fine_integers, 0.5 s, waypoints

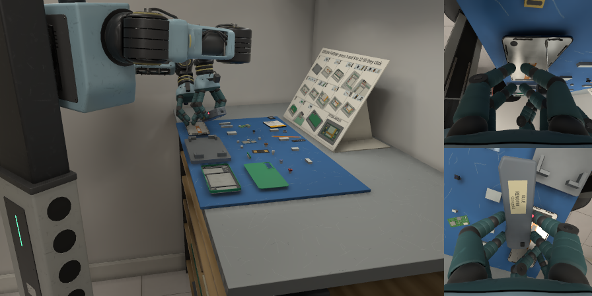R 485 -40 74, -8 -23 -97, -94 35 0, 32, tips 19 -24 131, 19 24 131, -19 26 131, -19 -25 130. L 471 43 44, -40 -50 -77, 78 -63 1, 6, tips 19 11 131, 19 -11 131, -19 -10 131, -19 10 131. Base. Camera -466 -881 401, 72 60 -33, 64 -77 -1
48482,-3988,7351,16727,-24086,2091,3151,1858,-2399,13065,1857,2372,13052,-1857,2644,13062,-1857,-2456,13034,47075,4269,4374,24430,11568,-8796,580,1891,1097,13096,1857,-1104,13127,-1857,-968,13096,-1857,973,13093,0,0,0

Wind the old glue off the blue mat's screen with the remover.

48712,-4184,7358,16714,-24046,2108,1677,1864,-594,12524,1757,-928,11452,-1957,-256,12062,-1857,733,11543,46956,4234,3901,24431,11607,-8822,971,1904,1006,13202,1857,-1571,13353,-1857,-1002,13109,-1857,1008,13106,11,7,-5
